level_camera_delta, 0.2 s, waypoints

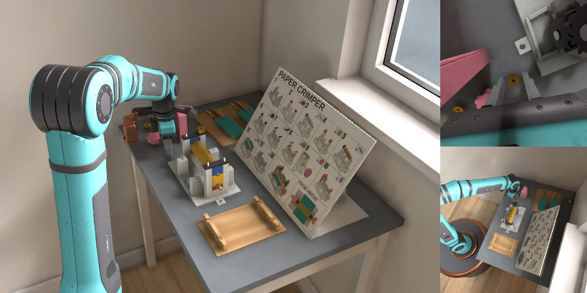R -169 886 1181, 0 100 0, 22 0 -98, 37. Camera 903, 0 60 80, 100 0 0

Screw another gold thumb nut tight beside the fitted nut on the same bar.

R500499500500500500463
